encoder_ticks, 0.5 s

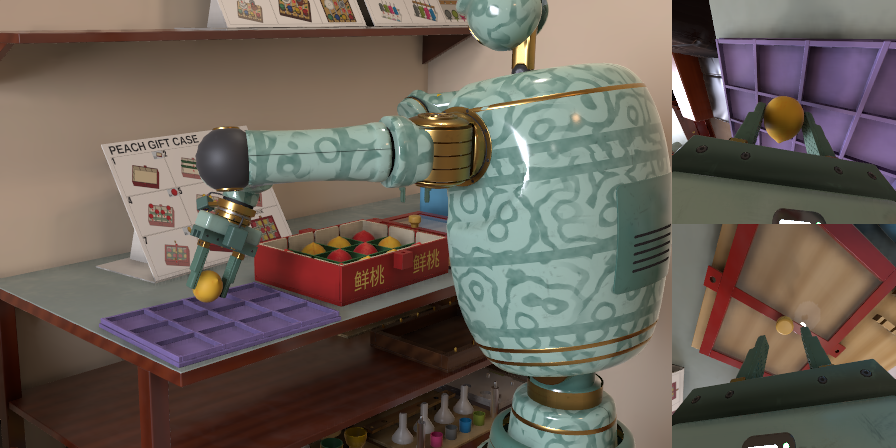R joints 111 41 -109 67 -108 96 -139, 626 -332 98, 0 0 -100, -71 -70 0, 46. L joints 105 64 -106 114 105 -115 78, 475 396 62, 6 41 -91, -20 -89 -42, 51. Torso joints 227. Base. Camera -762 1310 523, 69 -69 -22, -70 -71 0
3315,2511,808,2814,821,3137,470,46,3240,2775,844,3351,3241,740,2941,51,227,0,0,2048

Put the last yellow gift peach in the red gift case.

3314,2511,808,2813,821,3137,469,46,3261,2701,798,3246,3417,597,2815,48,227,0,0,2048
